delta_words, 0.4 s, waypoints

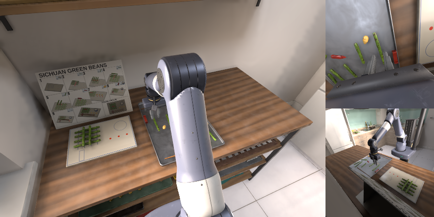R -39 610 571, 1 100 -1, -94 0 -35, 23. Base. Camera 674, 0 70 72, 100 0 0

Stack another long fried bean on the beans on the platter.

R left 1 down 45 near 2 ccw 1 B500500500
